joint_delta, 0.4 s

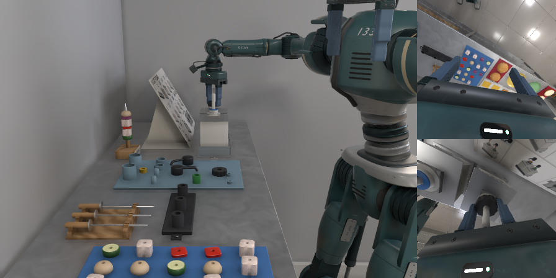R joints 112 101 -111 94 -94 91 -28, 306 -593 1038, -1 0 -100, 36 -93 0, 45. L joints 149 67 -116 106 119 -112 39, 351 348 1294, 0 0 -100, 0 100 0, 110. Torso joints 492. Base. Camera 763 942 1341, -26 -93 -27, -96 27 0

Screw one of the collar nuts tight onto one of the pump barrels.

R499500499500500498470496 L499501500501499501500500 T501 B500500500
